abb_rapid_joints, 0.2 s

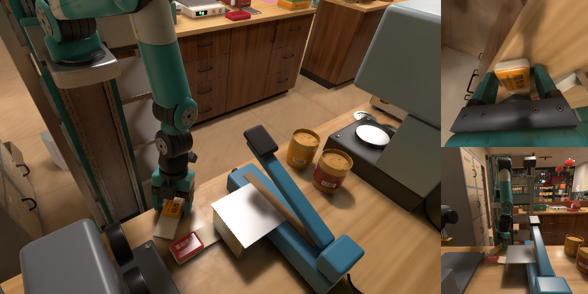R joints -16 63 112 13 -2 61, 645 -45 20, 18 -18 -97, 72 70 0, 70. Torso joints 876. Camera 1020 -190 588, -59 45 -67, 57 82 5
MoveAbsJ [-15.6,62.5,112.2,12.8,-1.8,61.1], vmax, fine, tool0;
g_MoveTo 69.6;
Set_torso [876.3];

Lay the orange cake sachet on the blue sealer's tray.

MoveAbsJ [-15.9,62.6,112.0,13.3,-1.6,61.3], vmax, fine, tool0;
g_MoveTo 43.4;
